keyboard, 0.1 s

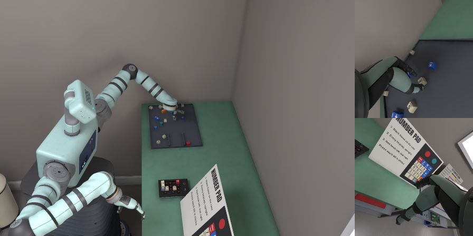R -150 1107 751, 0 100 0, 98 0 -21, 81, tips 13 -10 103, 18 89 104, 3 90 105. L 20 1299 1602, 1 100 5, -18 5 -98, 14, tips 13 -20 105, 12 -57 106, 5 -36 62. Camera 1331, 2 63 77, 100 -3 0

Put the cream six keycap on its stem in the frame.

L> f4 x7 thumb 0 -2 0 index 1 3 0
